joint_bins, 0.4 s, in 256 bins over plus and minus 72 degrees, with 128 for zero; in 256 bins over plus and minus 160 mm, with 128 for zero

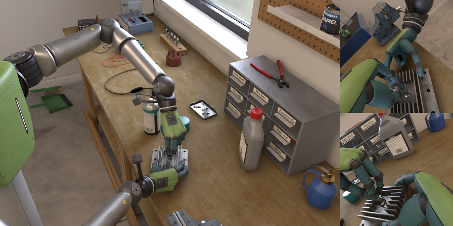R joints 57 20 -86 89 9 -17 128, 539 170 35, -10 91 -40, 99 12 1, 79, tips 15 2 124, 24 96 126, 7 96 125, -10 43 56, -22 42 51. L joints 100 57 -116 100 113 -39 -34, 535 214 70, 0 0 -100, -45 89 0, 0, tips 16 -39 124, 24 -51 125, 7 -55 125, -10 -43 56, -22 -42 50. Camera 682 -644 887, -13 79 -60, 99 16 -1

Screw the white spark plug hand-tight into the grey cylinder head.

128 128 128 128 128 128 128 170 129 128 129 128 128 128 128 128 128 128 128 128 128 128 128 114 112 146 97 156 77 45 0 128 128 128 128 128 128 128 128 128 128 128 128 128 128 128
